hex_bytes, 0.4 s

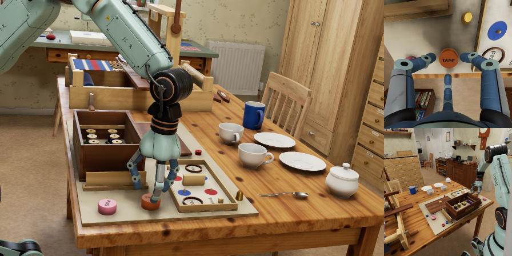R -38 469 933, -8 100 3, 95 8 -30, 55, tips 0 -35 147, 31 18 147, -31 18 147. Base. Camera 524, 4 31 95, 99 -12 0

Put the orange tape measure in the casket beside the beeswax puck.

8057FC85B8008008009C2800800800800800800800800800800800800
